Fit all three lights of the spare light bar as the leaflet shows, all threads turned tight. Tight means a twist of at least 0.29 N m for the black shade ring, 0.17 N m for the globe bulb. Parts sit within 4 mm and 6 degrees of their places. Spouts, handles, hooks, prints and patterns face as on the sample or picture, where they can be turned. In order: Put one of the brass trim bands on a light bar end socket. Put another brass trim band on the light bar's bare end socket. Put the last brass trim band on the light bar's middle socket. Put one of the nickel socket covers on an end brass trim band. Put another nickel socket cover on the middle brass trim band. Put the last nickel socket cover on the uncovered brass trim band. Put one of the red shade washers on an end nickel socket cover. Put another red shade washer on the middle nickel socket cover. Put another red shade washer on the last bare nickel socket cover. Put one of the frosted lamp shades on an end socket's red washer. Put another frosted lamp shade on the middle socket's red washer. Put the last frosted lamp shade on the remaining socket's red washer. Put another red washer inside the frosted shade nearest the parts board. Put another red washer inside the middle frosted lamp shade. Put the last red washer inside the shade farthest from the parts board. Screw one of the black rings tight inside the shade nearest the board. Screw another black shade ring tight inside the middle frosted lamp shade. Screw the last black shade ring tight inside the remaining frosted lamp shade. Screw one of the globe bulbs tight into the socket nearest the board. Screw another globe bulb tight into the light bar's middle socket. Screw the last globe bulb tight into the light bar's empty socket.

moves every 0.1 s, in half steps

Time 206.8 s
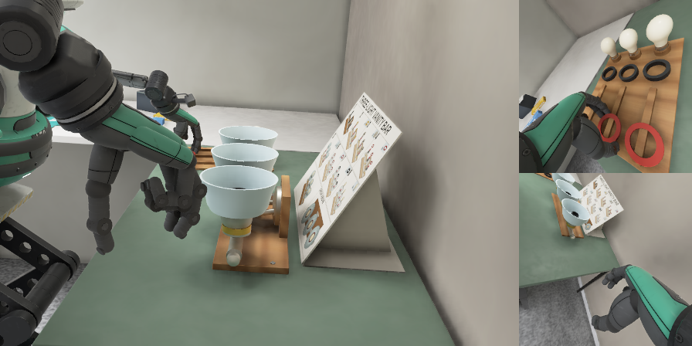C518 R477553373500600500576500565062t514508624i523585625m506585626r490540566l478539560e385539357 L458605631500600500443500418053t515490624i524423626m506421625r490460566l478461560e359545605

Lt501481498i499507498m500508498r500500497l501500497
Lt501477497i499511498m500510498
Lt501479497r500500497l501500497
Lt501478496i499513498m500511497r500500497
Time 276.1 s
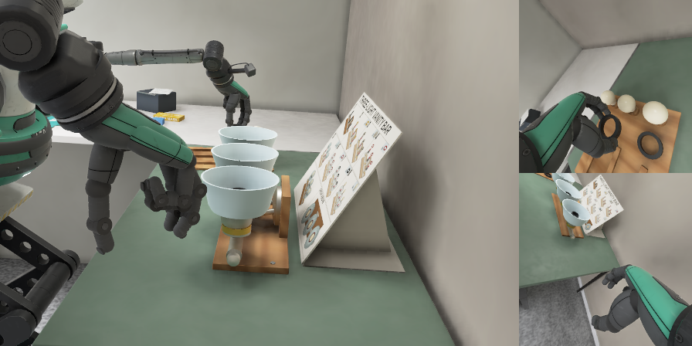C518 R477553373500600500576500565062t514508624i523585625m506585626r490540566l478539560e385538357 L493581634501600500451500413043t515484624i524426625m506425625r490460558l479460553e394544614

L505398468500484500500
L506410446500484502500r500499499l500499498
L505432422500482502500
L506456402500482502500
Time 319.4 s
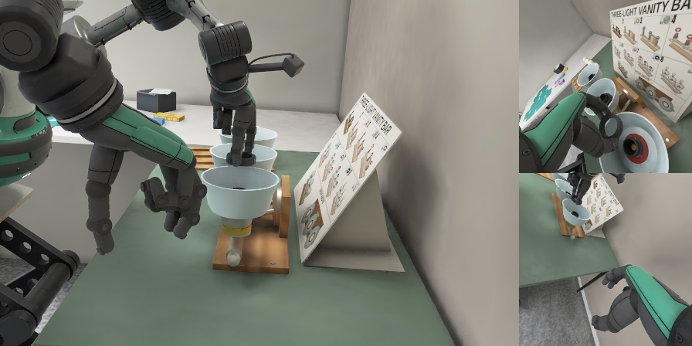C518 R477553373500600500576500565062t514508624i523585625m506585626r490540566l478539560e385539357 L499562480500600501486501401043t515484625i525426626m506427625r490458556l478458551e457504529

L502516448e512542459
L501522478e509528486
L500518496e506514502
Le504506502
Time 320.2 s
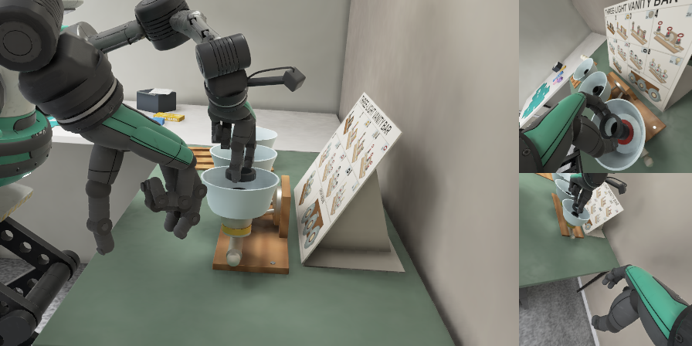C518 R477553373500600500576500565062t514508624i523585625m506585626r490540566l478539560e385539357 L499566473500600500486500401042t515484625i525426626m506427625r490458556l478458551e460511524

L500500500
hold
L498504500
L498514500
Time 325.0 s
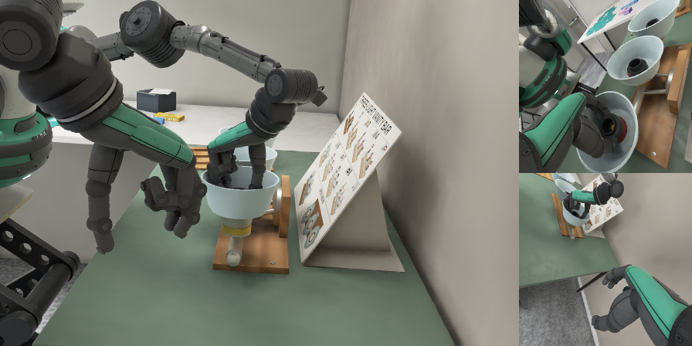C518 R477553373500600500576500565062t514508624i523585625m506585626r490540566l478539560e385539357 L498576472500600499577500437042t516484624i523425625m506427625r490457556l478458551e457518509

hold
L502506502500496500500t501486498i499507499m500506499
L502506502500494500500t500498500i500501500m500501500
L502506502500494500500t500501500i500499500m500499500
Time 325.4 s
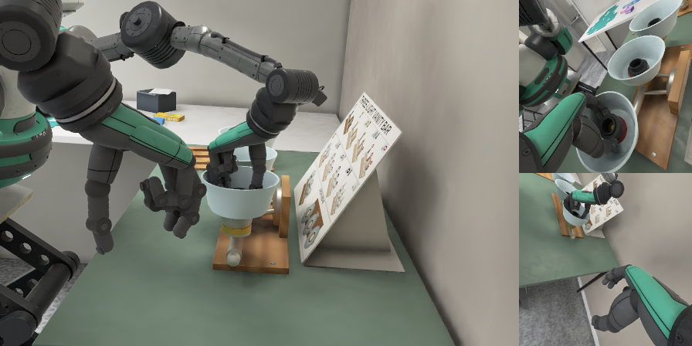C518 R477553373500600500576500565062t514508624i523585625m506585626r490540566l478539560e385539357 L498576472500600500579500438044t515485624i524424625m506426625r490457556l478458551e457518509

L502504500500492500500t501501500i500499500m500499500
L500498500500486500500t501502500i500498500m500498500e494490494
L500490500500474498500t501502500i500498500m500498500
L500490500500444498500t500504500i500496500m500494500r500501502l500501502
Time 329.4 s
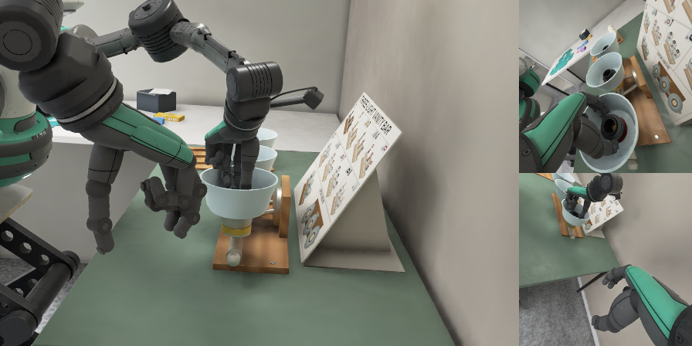C518 R477553373500600500576500565062t514508624i523585625m506585626r490540566l478539560e385539357 L499574473500600500530500405052t515487624i524420625m506420625r490460566l478461560e459516515

L500518502500504500500t500495500i500505500
L498516502500506500500t500495500i500505500m500505500
L498508502500508500500t500501500i500499500m500505500e506504510
L500504500500512500500i500499500m500505500e506504510
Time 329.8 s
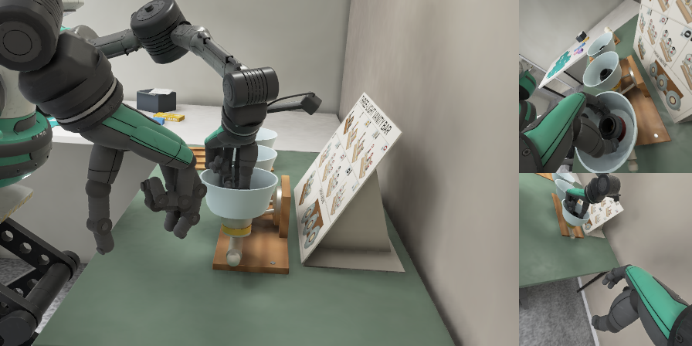C518 R477553373500600500576500565062t514508624i523585625m506585626r490540566l478539560e385539357 L499576473500600500526500403047t516486625i524422625m506425625r490460566l478461560e459517516

L500504500498522502500t499496500i499503500m500501500e509502514
Re502500498 L500504500498554502500t500486498i499507499m500504498r500500498l501500498e513504533
L500506500500588500500t501478496i499510498m500508497r500500497e520514561
L500504500500606498500t501478495i499511498m500509497r500500497l501500497e521512575
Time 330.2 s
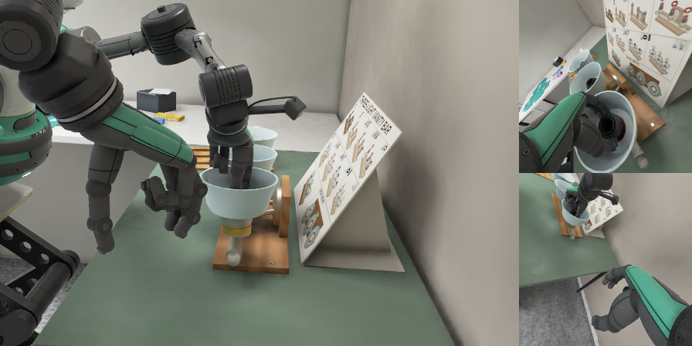C518 R477553373500600500576500565062t514508624i523585625m506585626r490540566l478539560e385539357 L499576473499600500490500400044t516483624i524424625m506425625r490460564l479461558e462518523

L500502500498610498500t501478495i499512498m500510497r500500497e505472574
L500502498498612500500r500500497l501500498e493452574
L498502498500612500500t501479496r500500497l500500498
L498504498500610500500m501511498r500500497l500500498
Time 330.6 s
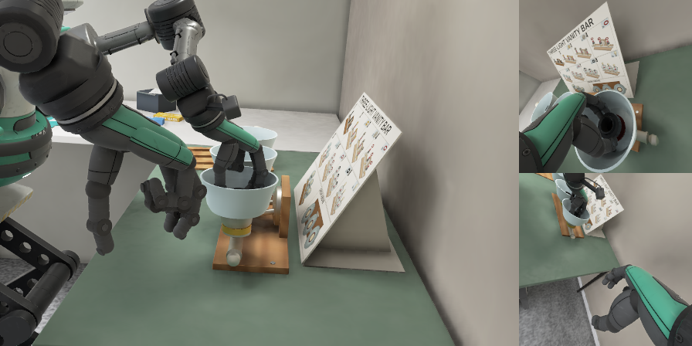C518 R477553373500600500576500565062t514508624i523585625m506585626r490540566l478539560e385539357 L499576473500600500416501445043t515482624i524423625m505425625r490460560l479460555e463513539

L498502498498610502500
L496502498498612502500r500499498l500499498
L496502498498612500500e484518603
L496504498498612500500
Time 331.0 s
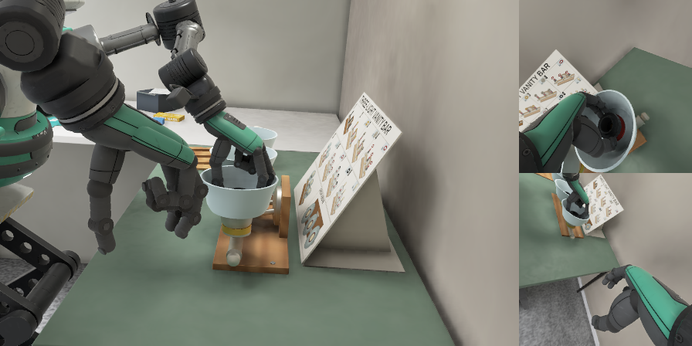C518 R477553373500600500576500565062t514508624i523585625m506585626r490540566l478539560e385539357 L499577473501600501402501522043t514482624i524423625m506424625r490459558l479460553e461515559

L494502498498610502500t503480496i498513498m500512497r500499498l500499498e481532583
L494502498498604502500
L494502496498598502500
L494502496498594502500i499514498m500513496r499498499
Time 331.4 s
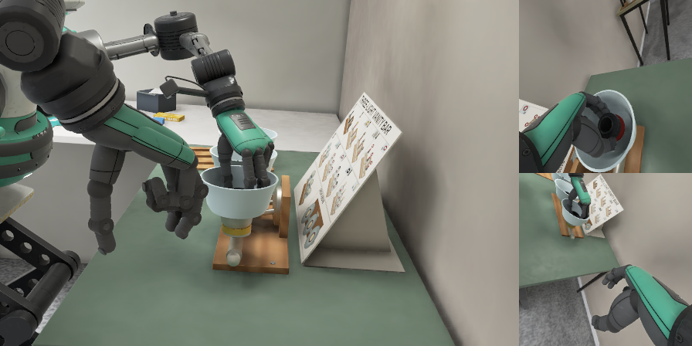C518 R477553373500600500576500565062t514508624i523585625m506585626r490540566l478539560e385539357 L499577473501600501442500582043t513482624i524423625m505424625r490459556l478459551e458523572

L494502496498592502500
L496502498498594504500e517568485
L494502498500600504500t506479496i498512498m501512497
L494502498500608504500
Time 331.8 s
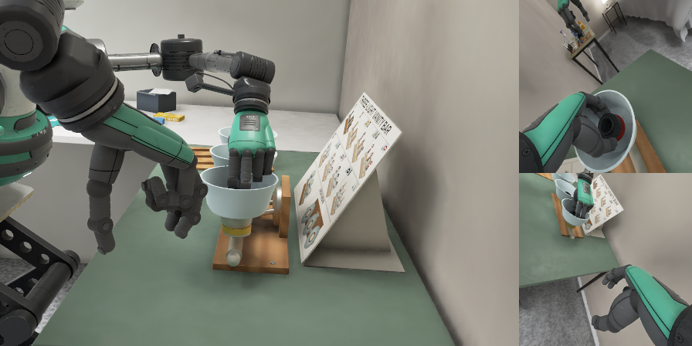C518 R477553373500600500576500565062t514508624i523585625m506585626r490540566l478539560e385539357 L499577473502600501507499600043t514483624i524424625m505425625r490457556l478459551e461535570

L494502498500612504500
L494502500500614504500e530516399
L492502500500612504500e524496391
L494502500500612502500e515484381
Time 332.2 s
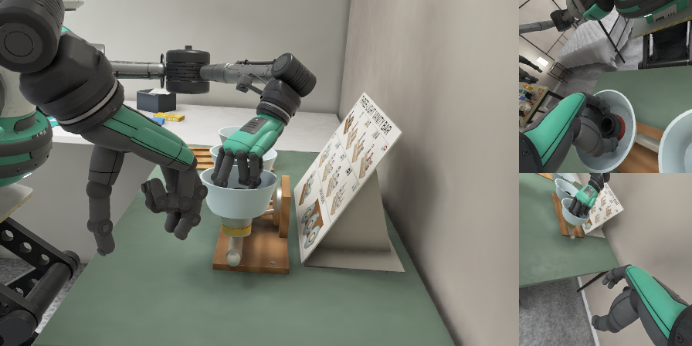C518 R477554373500600500576500565062t514508624i523585625m506585626r490540566l478539560e385539357 L499577472501600499576499565043t516483625i523424625m506426625r490457556l478459551e467540551

L494502500500614502500
L494502502502610502500e495478378
L494504502502592502500t501478495m500509497e488458400
L494504502502576502500e481432417
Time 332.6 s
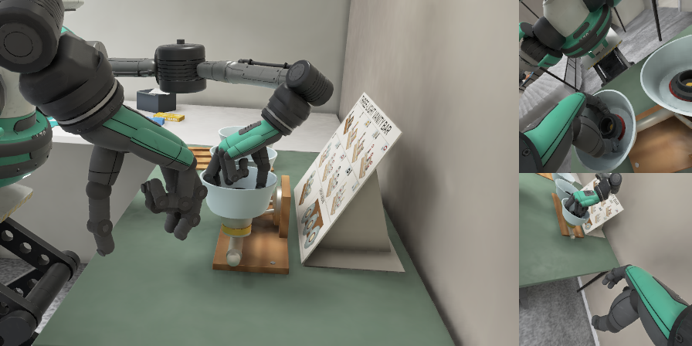C518 R477554373500600500576500565062t514508624i523585625m506585626r490540566l478539560e385539357 L499577472501600499600500505043t517484625i523425625m506427625r490457556l478459551e467535529

L496502502502568502500e469426421
L498502502502568500500e463432419
L500502502502570500500e459446424
L500502502500572500500e466460445
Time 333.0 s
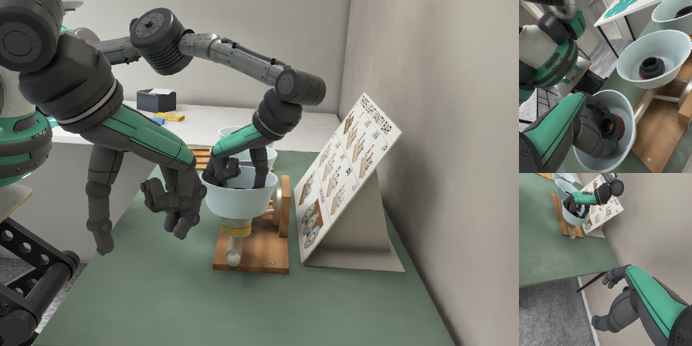C518 R477553373500600500576500565062t514508624i523585625m506585626r490540566l478539560e385539357 L499577472500600500587500451043t516484624i523425625m505427625r490457556l478459551e460521513

L500500502500552500500
L500502502500524502500
hold
hold
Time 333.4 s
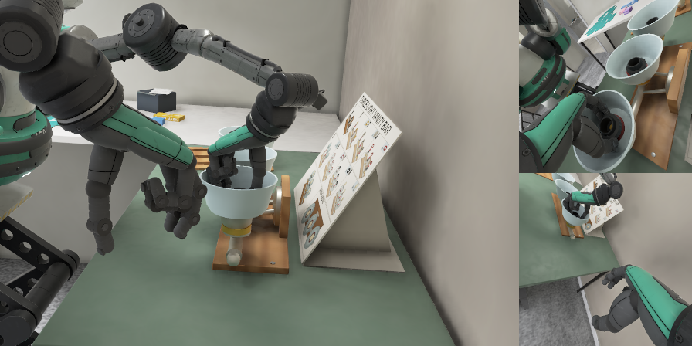C518 R477553373500600500576500565062t514508624i523585625m506585626r490540566l478539560e385539357 L499577472499600500578500437043t516484624i523425625m505426625r490457556l478459551e458519509

L498502500500498498500t501479496i499510498m501508498
L498502500500496498500t500490499i500504499m500503499
L500502500500494500500t500501500i500499500m499500500
L500500500500492502500t500501500m500499500
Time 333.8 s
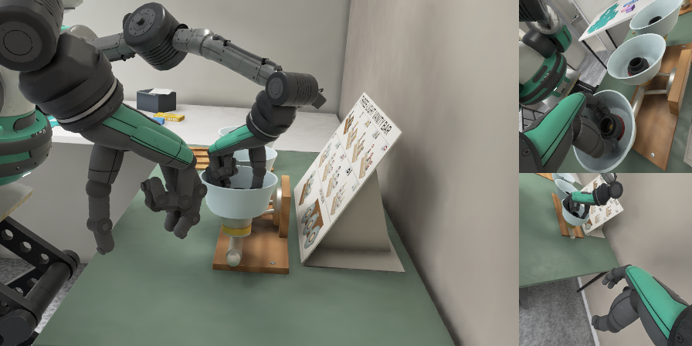C518 R477553373500600500576500565062t514508624i523585625m506585626r490540566l478539560e385539357 L499577472500600500579500439046t515485624i524423625m505425625r490457556l478459551e458519510

L500492500500488500500t501502500i499499500m500499500e494490492
L500484500500476500500t501502500i500498500m500498500e490484490
L498486500500442500500t501503500i500496500m500496500e507494518
L498494502500410500500t500502500m500496500r500501501l500500501e528502561
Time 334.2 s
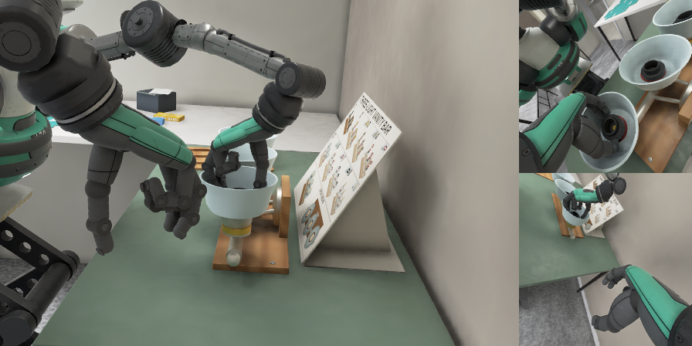C518 R477553373500600500576500565062t514508624i523585625m506585626r490540566l478539560e385539357 L498574472500600500594500465052t516488624i523420625m505422625r490457556l478459551e457518510

L500504504500392500500m501497500r500502504l500500503e540504599
L502502504500388500500t499500500m501498500l500501503e537502621
L500500502500388502500t499499500r500501506l501502505e523504637
L498500500498388500500r500501505l501501503e516510643
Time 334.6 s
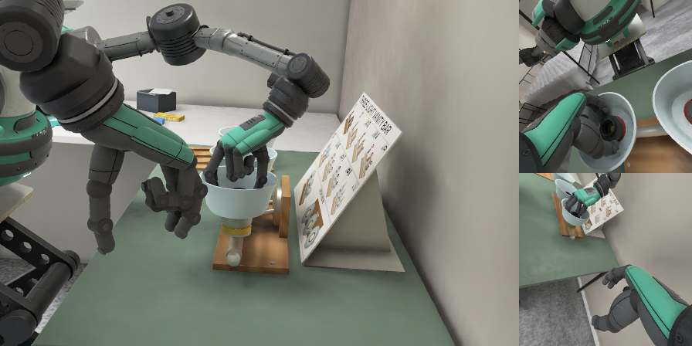C518 R477553373500600500576500565062t514508624i523585625m506585626r490540566l478539560e385539357 L499575473500600501591500541054t515488624i523419625m506419625r490459562l478460556e464519532

L498498500498388500500r500500504l500500503e504518644
L500498500498388500500r500500502l500500502e491526636
L500498500498386500500r500500502
L500498500498386498500l501500501
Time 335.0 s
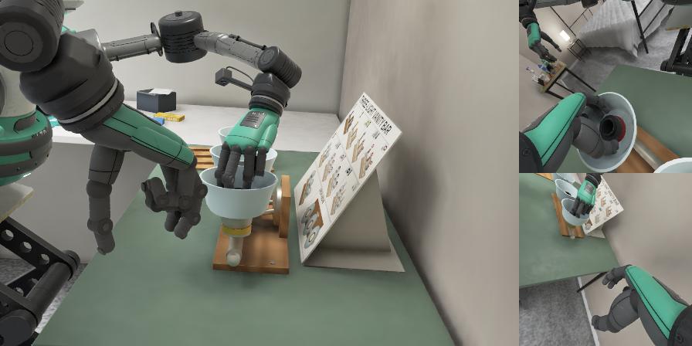C518 R477553373500600500576500565062t514508624i523585625m506585626r490540566l478539560e385539357 L499575473499600501533499594053t515487624i523419625m506419625r490460565l478460558e463522559

L498498500500390498500l501500501
L498498498500394498500r500500501
L498500498498398498500l500501501e446390498
L498500498498404498500
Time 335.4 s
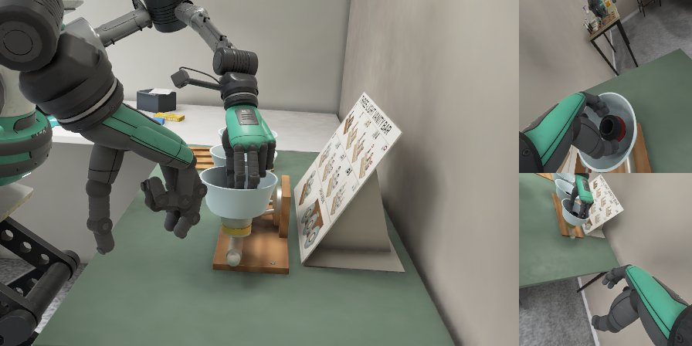C518 R477553373500600500576500565062t514508624i523585625m506585626r490540566l478539560e385539357 L499575473500600500460500592053t515487624i523419625m506419625r490460566l478461559e454506567

L498500498500408500500e420354405
L498500498500408500500
L500500502502408500500
L500500504502412500500e415440367
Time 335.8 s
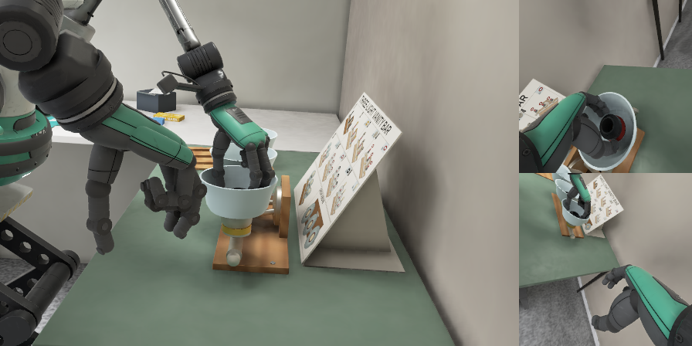C518 R477553373500600500576500565062t514508624i523585625m506585626r490540566l478539560e385539357 L498574473499600500413499549053t515487624i523419625m506419625r490460566l478461560e436479541

L502502502502418498500e457480418
L502504500502418498500e492502454
L502502498500406500500e519516469
L498502498500394500500e545534474
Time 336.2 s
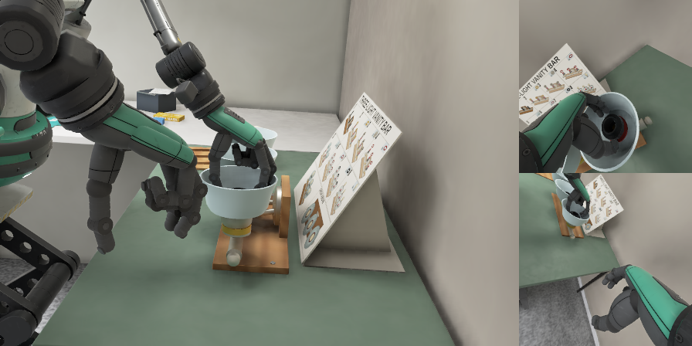C518 R477553373500600500576500565062t514508624i523585625m506585626r490540566l478539560e385539357 L499574473500600500401500488053t515487624i523419625m506419625r490460566l478461560e432478528

L498502496500390500500e565550477
L498504496502388500500e575566477
L498504498500388502500e581582477
L498504500500388502500e579596479
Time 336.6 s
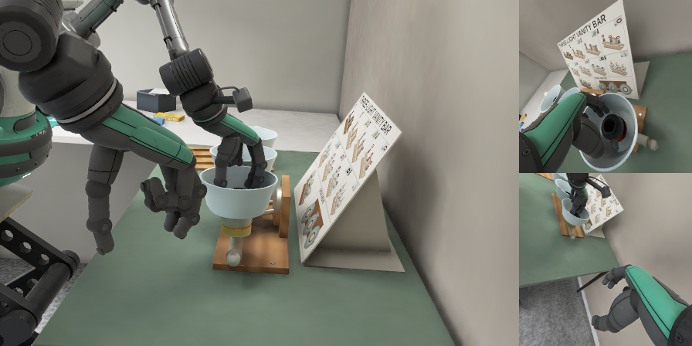C518 R477553373500600500576500565062t514508624i523585625m506585626r490540566l478539560e385539357 L499574472501600499439500421053t515487624i523419625m506419625r490460566l478461560e446491523

L500504500500388502500e573606479
L498506500500388502500e565614477
L498504502500388502500e545600472
L498506504500400504500e515560465
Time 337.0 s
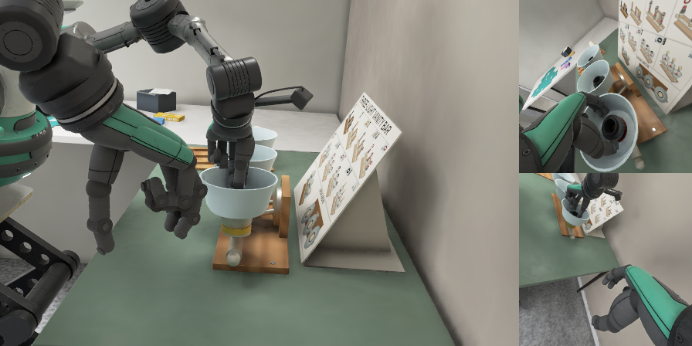C518 R477553373500600500576500565062t514508624i523585625m506585626r490540566l478539560e385539357 L499574473501600500514500401053t515487624i523419625m506419625r490460566l478461560e459512519

L500506502500442504500
L500502500500480500500
hold
hold
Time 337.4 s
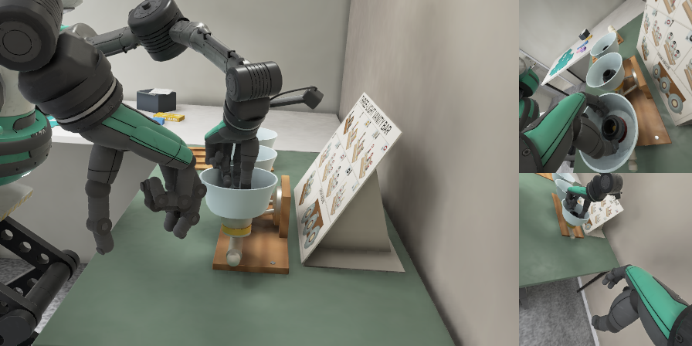C518 R477553373500600500576500565062t514508624i523585625m506585626r490540566l478539560e385539357 L499574473501600500530500405053t515487624i523419625m506419625r490460566l478461560e459515515

L500514500498502502500t500496500i500504500m500503500
L500524500498504502500t500495500i500505500m500504500e508512506
L500520500500506500500t500495500i500505500m500504500e508512506
Re502498500 L500510502500508500500t500501500i500505500m500504500e506508508
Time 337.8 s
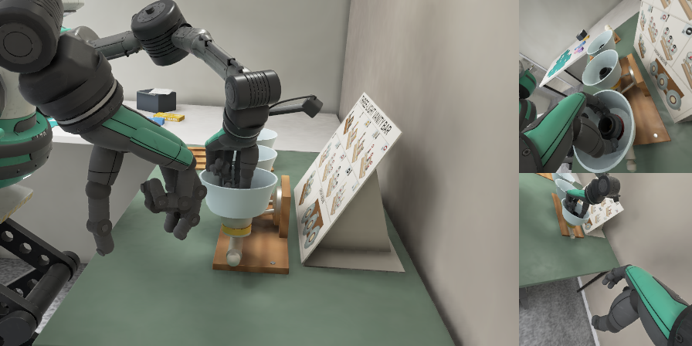C518 R477554373500600500576500565062t514508624i523585625m506585626r490540566l478539560e385540357 L499577473500600500527500404047t515485624i524423625m506423625r490460566l478461560e460517516

L500502502500514500500t500501500i501500500m500504500e504500508
L498504502500524500500t500495500i500502500m500501500e507502514
L498506500500556500500t501485498i499505499m500503499r500500497l501499498e513508533
L500504500500590500500t501477496i499510498m500507498e518506559
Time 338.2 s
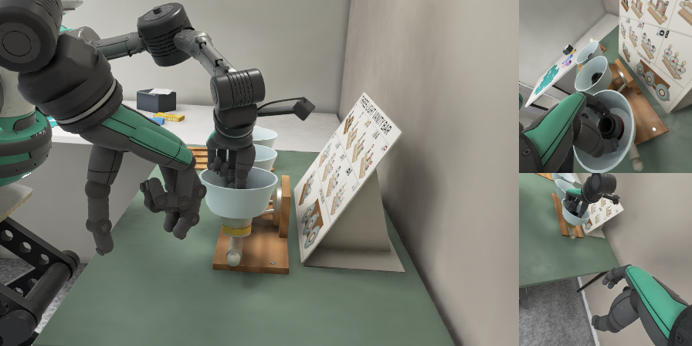C518 R477553373500600500576500565062t514508624i523585625m506585626r490540566l478539560e385539357 L499577473500600500498500400045t516484624i524424625m506425625r490460565l479461558e461519520

L500502500498608500500t500477495i499510498m500508498r500500497l501499497
L498502500498612500500t500477495i499512498m500510497r500500497e499460570
L498502500500612500500r500500497l501500498
L498502500500610500500r500500497l500500498
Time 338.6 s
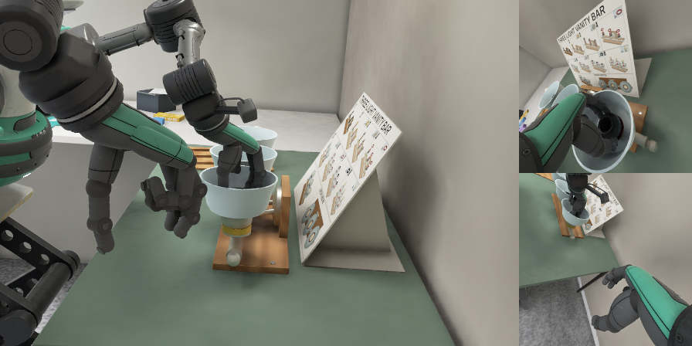C518 R477553373500600500576500565062t514508624i523585625m506585626r490540566l478539560e385539357 L499577473500600500427500431043t516483624i524424625m506424625r490460561l479460555e463513534

L498502500498610500500r500500497l500500498
L498502500498612500500
L496502500498612500500t500479496r500499497l500499498e486504605
L496502500498610500500
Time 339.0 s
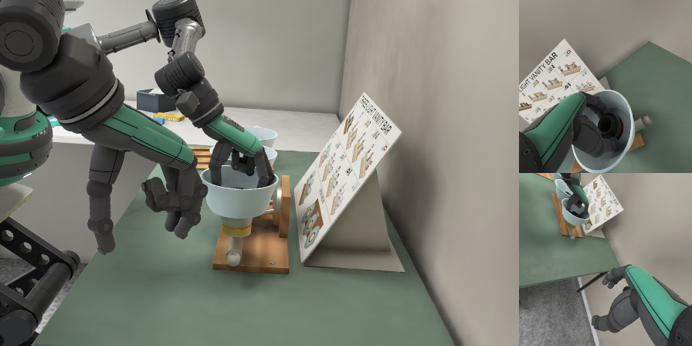C518 R477553373500600500576500565062t514508624i523585625m506585626r490540566l478539560e385539357 L499577473500600501400500504043t515482624i524424625m506424625r490459558l478459553e461513554

L496502500498610502500e482526595
L496502500498610502500i499513498m500512498r500499499l500499498
L496502500496604500500
L496502500496598500500e494538538
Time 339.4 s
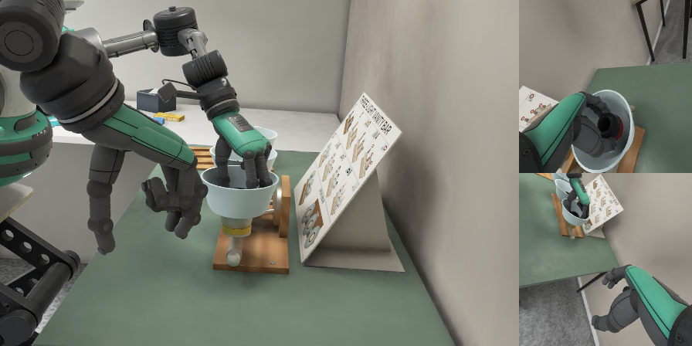C518 R477553373500600500576500565062t514508624i523585625m506585626r490540566l478539560e385539357 L499578473501600500430500572043t513481624i524424626m506423625r490458557l478458551e458520571

L498502498498594502500t503480496m500513497r500499499
L498502498498592502500e510540500
L498502500498594502500
L498502500500600502500t505479496
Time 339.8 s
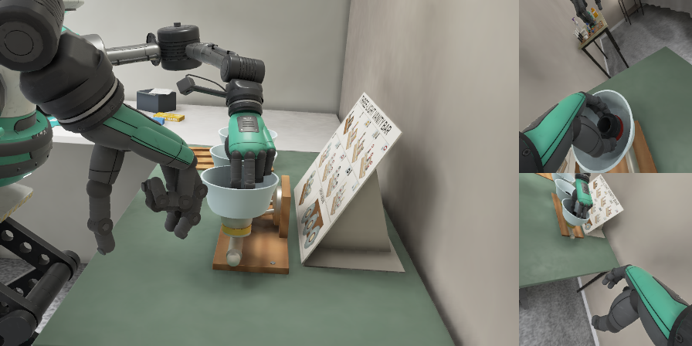C518 R477553373500600500576500565062t514508624i523585625m506585626r490540566l478539560e385539357 L499578473501600500482500598043t513482624i524425626m506424625r490458556l478458551e460529572

L498502498500608502500e532548439
L496502498500612502500
L496502498500614502500
L496502500500612500500e524506387
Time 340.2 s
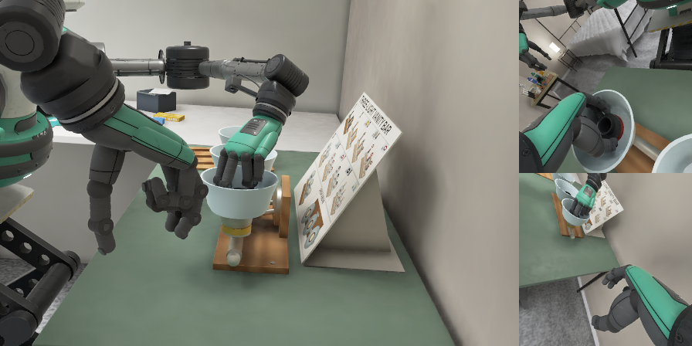C518 R477553373500600500576500565062t514508624i523585625m506585626r490540566l478539560e385540357 L499578473500600500564500577043t515483625i524425626m506425625r490458556l478458551e466538557

L496502500500612500500
L496502500500612500500
L496502500502608500500e495482378
L496504500502592500500t502477495i498510498m500509497e488462398
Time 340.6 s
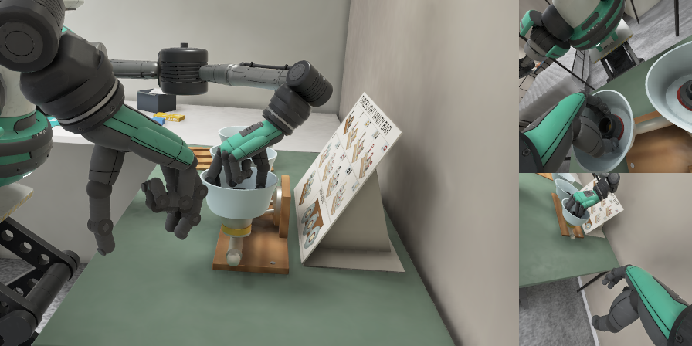C518 R477554373500600500576500565062t514508624i523585625m506585626r490540566l478539560e385539357 L499578472500600499599500510043t516484625i524426626m506426625r490458556l478458551e467537533

L496504500502576500500e479440419
L498502500502568500500e469430421
L498502502502568498500e465430421
L500502502502570498500t499476495m500507498e461444429
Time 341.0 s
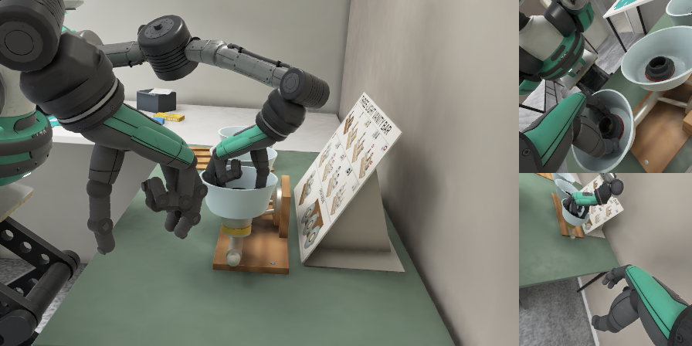C518 R477553373500600500576500565062t514508624i523585625m506585626r490540566l478539560e385539357 L499578472500600499592500462043t518485625i523426625m506427625r490458556l478458551e462524517

L500502502502570498500e470462447
L500502502502550500500
L500502502502524500500
hold
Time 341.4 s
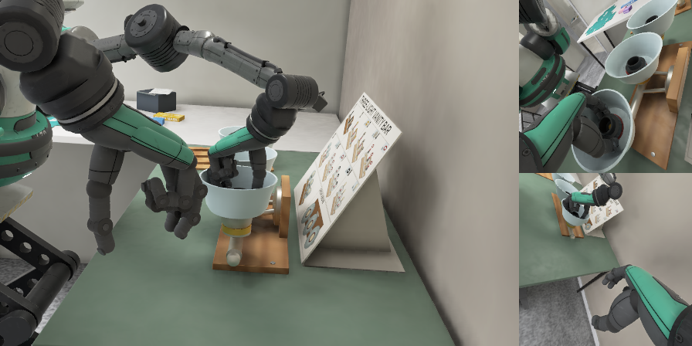C518 R477553373500600500576500565062t514508624i523585625m506585626r490540566l478539560e385539357 L499578473499600499577500437043t517484624i523426625m506426625r490458556l478458551e458520510

hold
L498500500502496498500t499480496i500509498m500507498
L500500500502494500500t499491499i500504499m500503499
L500502500500494500500t500501500i499500500m500499500
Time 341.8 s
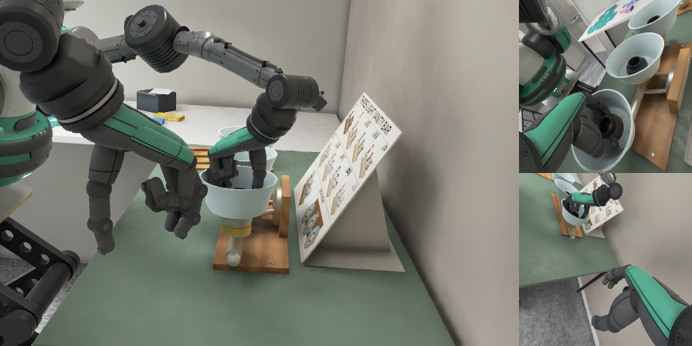C518 R477553373500600500576500565062t514508624i523585625m506585626r490540566l478539560e385539357 L499578473499600500579500438045t516484624i524425625m506425625r490458556l478458551e458520510

L498500500500494500500i499499500
L498488500500488498500t501502500i499498500m500499500e494484494
L500480500502474498500t500502500i500498500m500498500e488480488
L500482502502442498500t500503500i500496500m500496500e505492516
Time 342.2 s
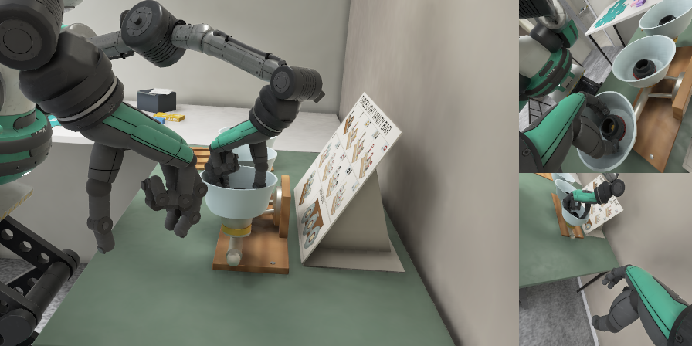C518 R477553373500600500576500565062t514508624i523585625m506585626r490540566l478539560e385538357 L498575472501600500587500450050t516487625i523422625m506423625r490458556l478458551e457518509

L500498502500410500500t500502500i500496500m500496500r500501502l500501501e530508557
L504500504500392500500t499500500m500497500r500503503l501503503e536502597
L502504504500388502500i500499500r500502506l500501504e533502621
Re502498500 L500498502498388500500l500501503e525500637
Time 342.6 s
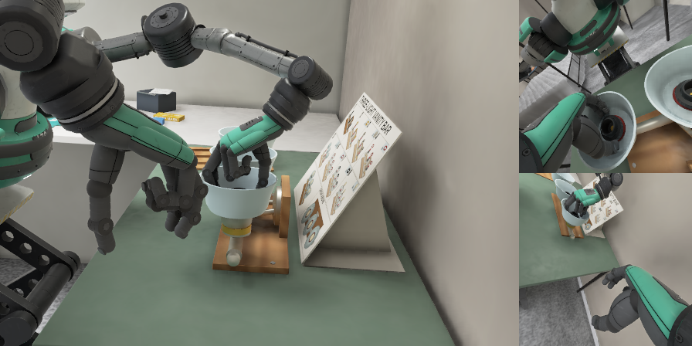C518 R477554373500600500576500565062t514508624i523585625m506585626r490540566l478539560e385540357 L499575473500600501597500522054t516488625i523419625m506419625r490460561l478460554e463519525

L498498500498388500500r500500503l501501505e516510645
L498494500498386500500r500500502e504518644
L498502502500386500500r500500502l501500504e493532636
L502496502498388498500r500500502l500500502
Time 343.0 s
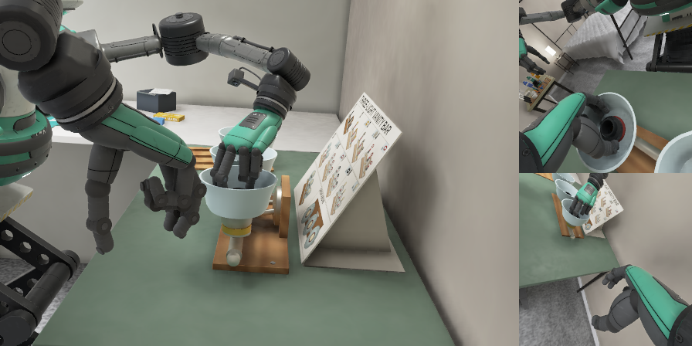C518 R477553373500600500576500565062t514508624i523585625m506585626r490540566l478539560e385539357 L499575473500600501552499586054t516488625i523419625m506419625r490460564l479461559e465523553

L502498500498388498500r500500502
L500498500498390498500
L498498500498392498500r500500501e451412536
L498498500500400498500
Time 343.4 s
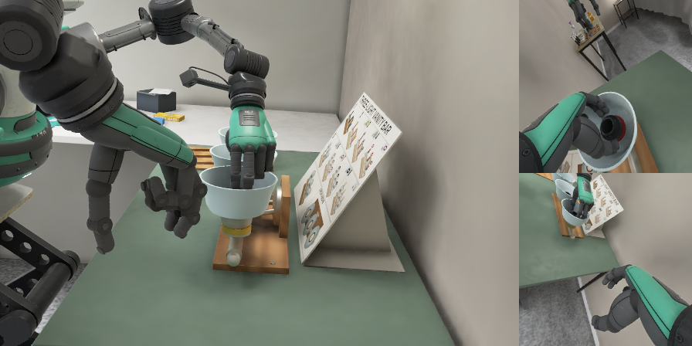C518 R477553373500600500576500565062t514508624i523585625m506585626r490540566l478539560e385539357 L499574473500600500477499597054t516488625i523419625m506419625r490460565l479461560e457513568

L498500498500406498500e438370458
L498502498500410500500e424358413
L498500500500410500500
L500498502502406500500
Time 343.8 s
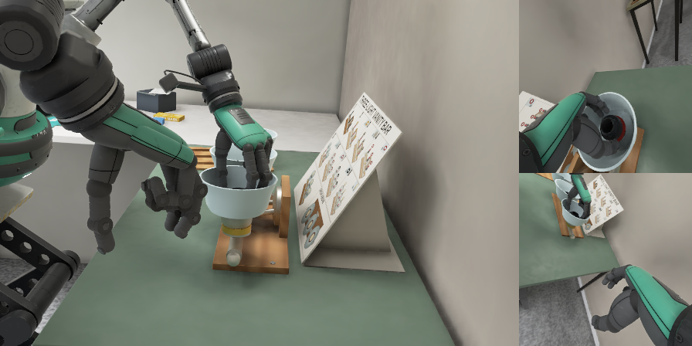C518 R477553373500600500576500565062t514508624i523585625m506585626r490540566l478539560e385539357 L498574473499600500423499564054t516488625i523419625m506419625r490460566l479461560e442486552

L500500502502402500500e410430353
L502502500502400498500e450474398
L502504500502396498500e496506442
L502504500500390498500e533526467
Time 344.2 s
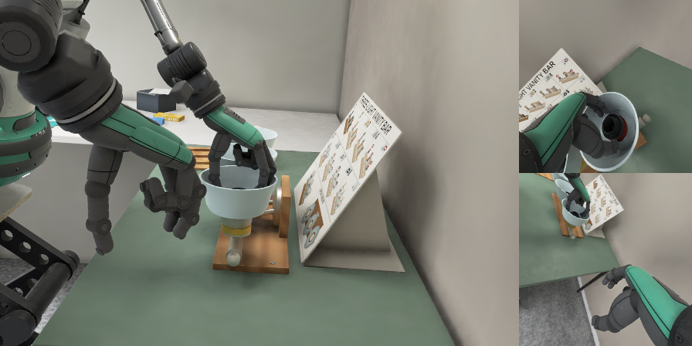C518 R477553373500600500576500565062t514508624i523585625m506585626r490540566l478539560e385539357 L499574473500600500400500496054t516488625i523419625m506419625r490460566l479461560e431478529

L500502498500388500500e557544476
L498500496500388500500e573560479
L496502496502388502500e581578479
L498504498502388502500e581592479
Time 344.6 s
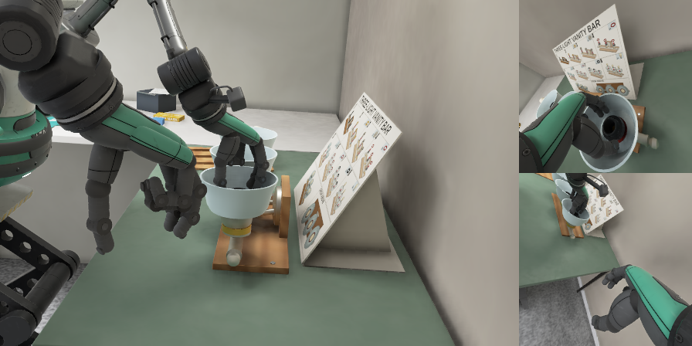C518 R477553373500600500576500565062t514508624i523585625m506585626r490540566l478539560e385539357 L499574473501600500433501426054t516488625i523419625m506419625r490460566l479461560e444489524

L498504500500388502500e577602479
L498504500500388502500e569612481
L498502500500388504500e555614480
L498506504500390504500e527582467
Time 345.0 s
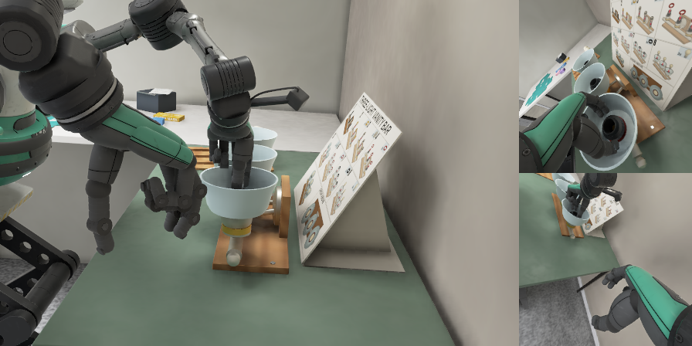C518 R477553373500600500576500565062t514508624i523585625m506585626r490540566l478539560e385539357 L499573472501600500506500400054t516488625i523419625m506419625r490460566l479461560e458511519

L498506504500422504500e501532468
L498504502500466502500
hold
hold
